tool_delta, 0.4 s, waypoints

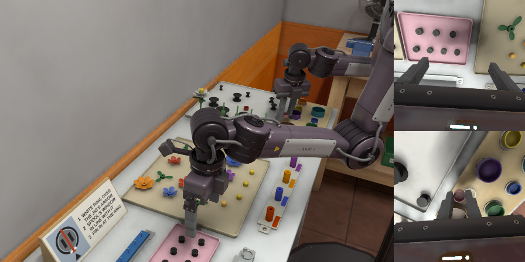R 331 601 1169, -2 99 10, 98 0 21, 21. L 39 571 621, 0 100 0, 43 0 90, 110. Base. Camera 662, 2 51 86, 100 -5 0

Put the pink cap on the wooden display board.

R488521516499500503496 L500500500500500500500
